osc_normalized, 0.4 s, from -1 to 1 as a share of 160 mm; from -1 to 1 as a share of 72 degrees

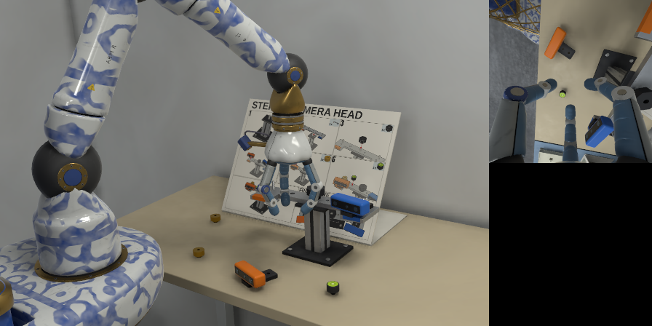R 388 -217 157, -6 1 -100, 95 -30 -6, 50, tips 0 -33 147, 29 16 147, -29 17 147. Base. Camera -533 -855 603, 74 60 -30, 61 -79 -7

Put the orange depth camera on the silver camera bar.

[-0.274, 0.277, -0.432, -0.009, -0.046, -0.042, 0.28, 0.000, -0.008, -0.002, 0.000, 0.000, 0.000, 0.000, 0.000, 0.000, 0.000, 0.000, 0.000]
